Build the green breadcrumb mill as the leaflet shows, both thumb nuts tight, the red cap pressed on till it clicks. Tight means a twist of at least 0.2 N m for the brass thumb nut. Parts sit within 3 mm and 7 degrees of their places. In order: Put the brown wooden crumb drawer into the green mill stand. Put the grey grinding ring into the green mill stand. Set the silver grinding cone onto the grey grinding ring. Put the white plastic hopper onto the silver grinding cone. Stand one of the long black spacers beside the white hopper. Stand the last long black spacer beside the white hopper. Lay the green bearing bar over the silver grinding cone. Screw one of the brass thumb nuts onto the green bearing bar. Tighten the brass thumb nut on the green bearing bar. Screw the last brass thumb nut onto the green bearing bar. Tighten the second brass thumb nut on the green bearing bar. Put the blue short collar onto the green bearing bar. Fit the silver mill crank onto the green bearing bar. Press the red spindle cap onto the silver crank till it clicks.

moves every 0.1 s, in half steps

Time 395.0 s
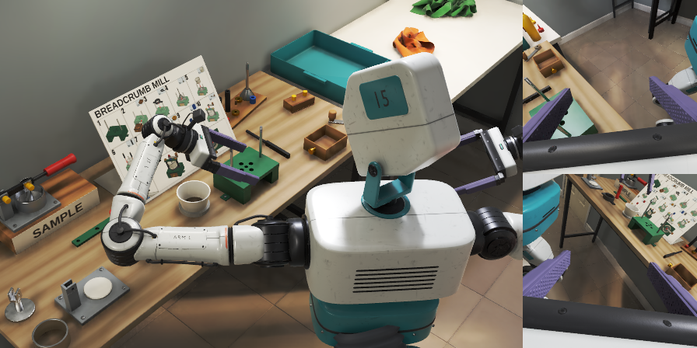C540 R623766572409541494483477596128e708764509 L500762572581554521525500403128e435748487

hold
hold
L500502500497498501500
L498504499494496503500
L498506499490494506500
L498508499489492508500
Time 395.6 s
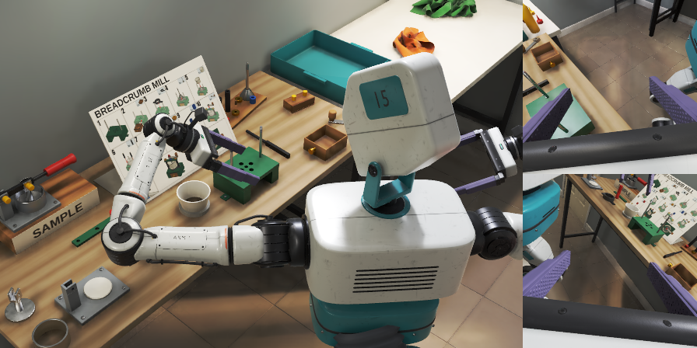C540 R623766572409541494484477596128e708764509 L500764572579558521529495404128e435749487

L496510500485488510500
L493512501482484513500e499504511
Re501498498 L491514504481482514500e499498513
L487512507480476516500e498500515
L484508509479472518500e498500520
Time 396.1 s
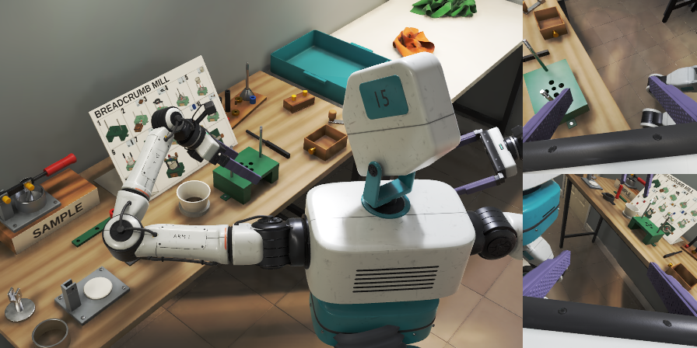C540 R623766572409541494484477596128e708763509 L497767573566571523548484414128e435750491

Re501498498 L481508510479468521500e502496522
L478502515482462520500e499494522
Re501500498 L473496520487456520500e502490522
Re501500498 L470490522488454521500e502486522
L464482524494450519500e505482521
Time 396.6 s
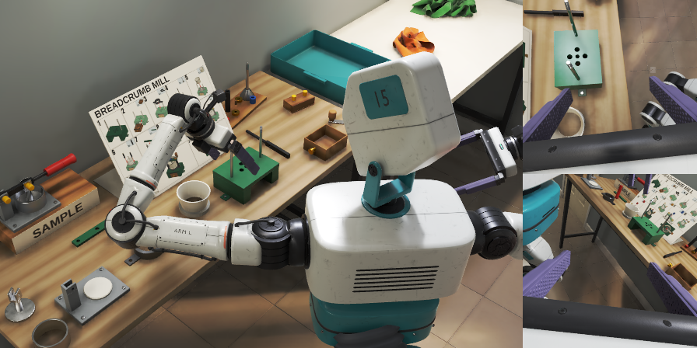C540 R623766572409541495484477596128e708763509 L490766578539586533580486442128e435747497

L463476525498448517500e504482518
Re499506502 L461468524503448515500e504478518
L462462523507448513500e504476514
L462456520510448510500e503478511
L463454518513452509500e505474512
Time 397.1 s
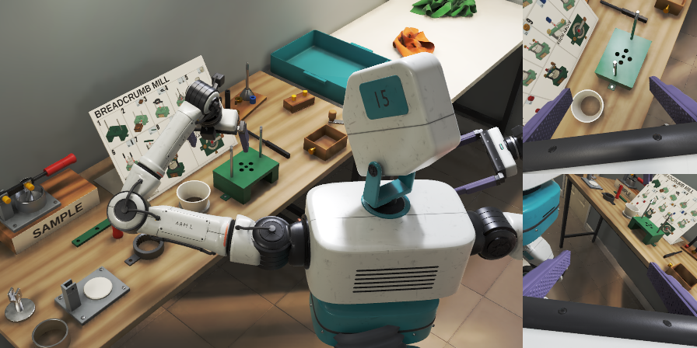C540 R623766572409541494483477596128e708763509 L479755585507586550599498488128e436741501

L467454514515456506500e503478506
L469454510516460504500e504478505
L473458508514466503500e504478505
L478464506513472501500e504482502
L485472503512478500500e501488498
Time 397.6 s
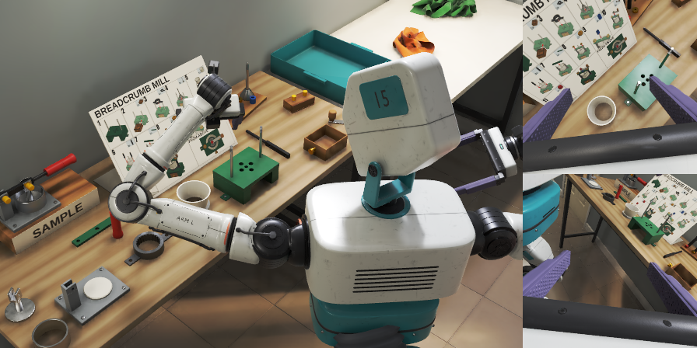C540 R623766572409541494484477596128e708763509 L471744587486579560598500522128e438735503

L490482501508486502500
L495490502504494502500
hold
hold
L524510518500510500500
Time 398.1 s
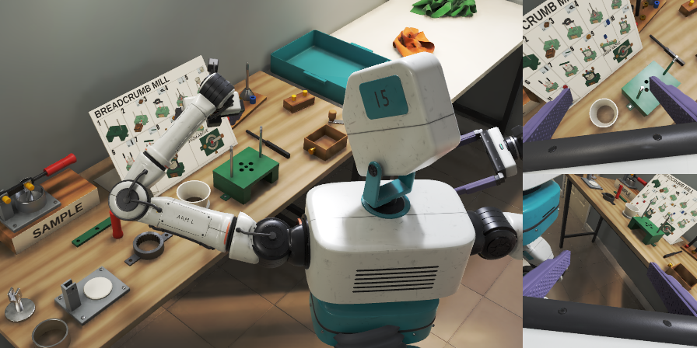C540 R623766572409541494484477596128e708763509 L471742588484577562597500526128e438734503

L550522537500520500495
L573534554499528502500
L588540564497534501491
L596544571497536501500
L596544571498536499497e524496559
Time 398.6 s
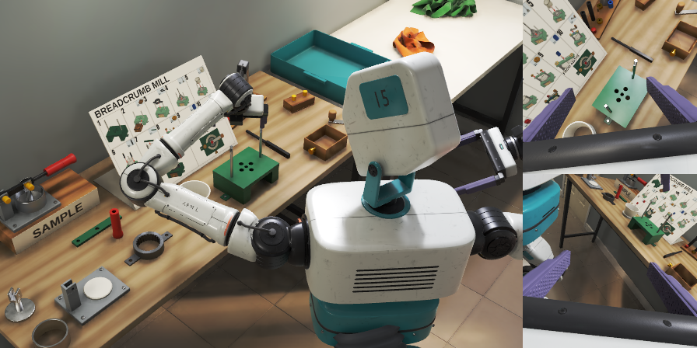C540 R623766572409541494484477596128e708763509 L494753604501578562600501496116e442733516

L597542569498538499500e527498558
L597542569500538500496e533504564
L597544569500538500500
L595542568498538499497
L595542568498538499500
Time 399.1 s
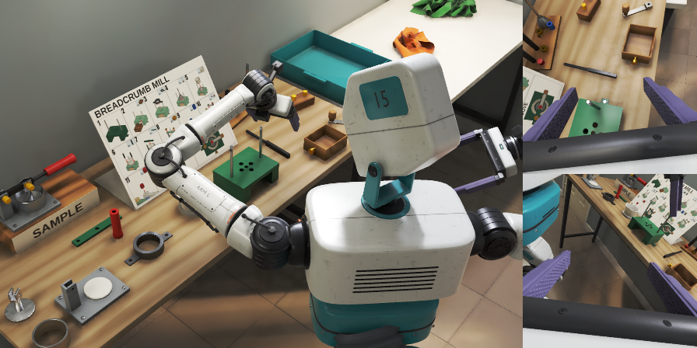C540 R623766572409541495484477596128e708763509 L520764623523580556592501461109e452734534

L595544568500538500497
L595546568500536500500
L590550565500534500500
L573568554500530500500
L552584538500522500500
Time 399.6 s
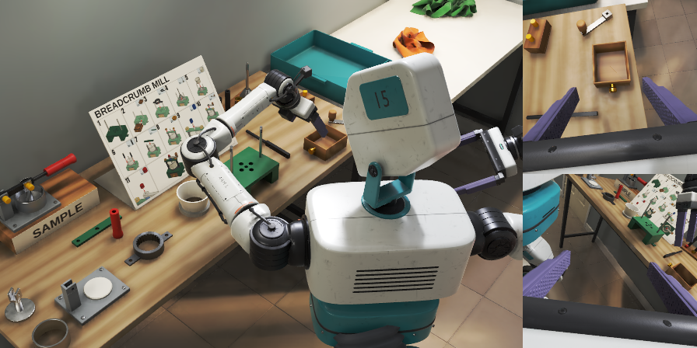C540 R623766572409541495484477596128e708763509 L543781640538581544575500434106e470741552

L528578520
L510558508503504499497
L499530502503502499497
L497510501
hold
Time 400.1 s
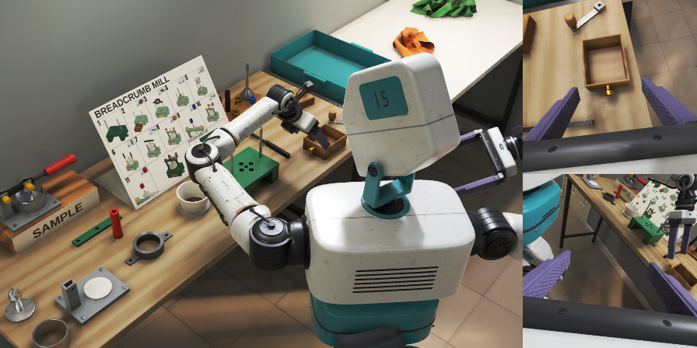C540 R623766572409541494484477596128e708764509 L546791642540580544573501432103e472748554

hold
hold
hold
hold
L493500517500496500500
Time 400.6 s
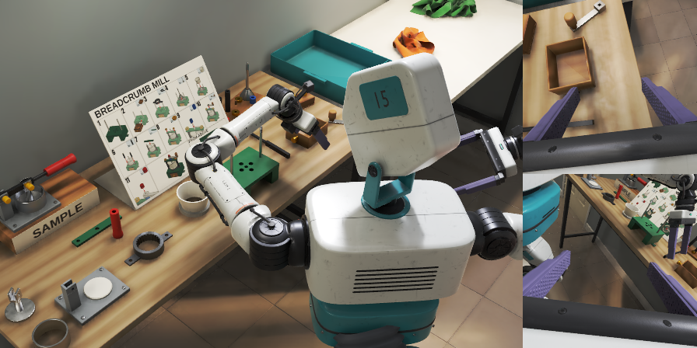C540 R623766572409541494484477596128e708764509 L545791642540581544573501432103e472748554

L485498535501494498500
L479498550502492496500
L478500556504492497500
L483500548504494497500
L486498533503494499500
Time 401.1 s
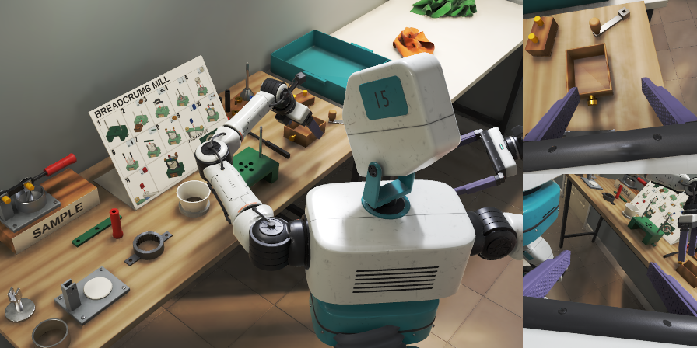C540 R623766572409541494484477596128e708764509 L540791655539579548578500437103e478749557

L492498518
hold
L500500500
hold
L497500501
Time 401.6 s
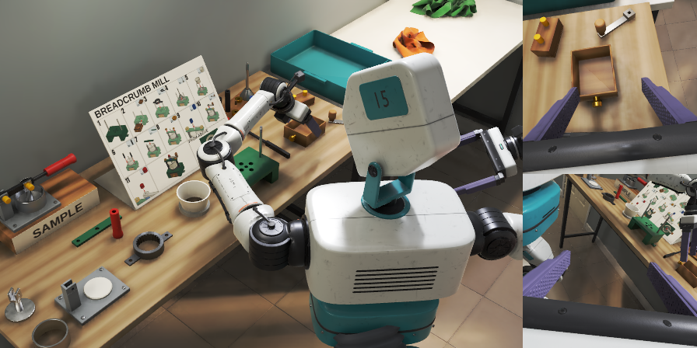C540 R623766572409541494484477596128e708764509 L540791656538579549578501438103e479748558

L488500514501500498500
L478500524501498498500
L476502528501498498500
L479502522
L486500513
